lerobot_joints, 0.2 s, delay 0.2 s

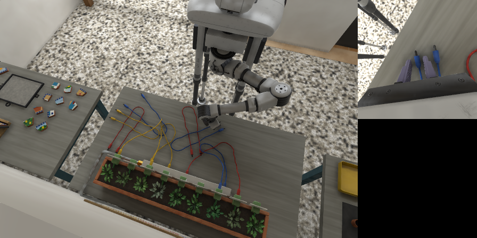R joints -68 102 95 138 76 101 157, 500 67 16, -29 30 -91, 71 70 0, 30. Torso joints 603. Base. Camera 1095 82 1169, -43 -18 -89, -33 94 -3
{"j1.pos": -68.2, "j2.pos": 101.5, "j3.pos": 95.3, "j4.pos": 137.8, "j5.pos": 76.5, "j6.pos": 101.0, "j7.pos": 156.8, "grip.pos": 27, "t1.pos": 602.6, "forward.pos": 0.0, "left.pos": 0.0, "turn_left.pos": 0.0}

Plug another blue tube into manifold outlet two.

{"j1.pos": -68.4, "j2.pos": 101.4, "j3.pos": 95.7, "j4.pos": 137.7, "j5.pos": 77.0, "j6.pos": 100.8, "j7.pos": 157.0, "grip.pos": 0, "t1.pos": 602.6, "forward.pos": 0.1, "left.pos": 0.0, "turn_left.pos": 0.0}
